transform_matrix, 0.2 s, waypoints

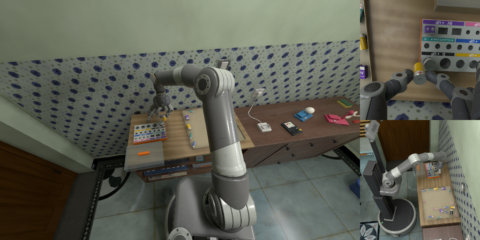R 585 323 986, -12 -1 -99, -24 97 2, 22, tips 0 -24 176, 30 110 169, 0 21 178, -30 106 171. Base. Camera 16 162 1652, 62 4 -78, 7 -100 0
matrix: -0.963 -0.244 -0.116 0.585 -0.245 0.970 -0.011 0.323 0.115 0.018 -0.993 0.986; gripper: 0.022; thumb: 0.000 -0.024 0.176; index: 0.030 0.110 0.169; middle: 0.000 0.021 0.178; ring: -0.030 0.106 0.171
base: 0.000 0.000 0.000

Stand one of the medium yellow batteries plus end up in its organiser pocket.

matrix: -0.980 -0.146 -0.134 0.572 -0.148 0.989 0.010 0.374 0.131 0.030 -0.991 0.985; gripper: 0.007; thumb: 0.000 -0.021 0.175; index: 0.030 0.111 0.168; middle: 0.000 0.015 0.176; ring: -0.030 0.107 0.170
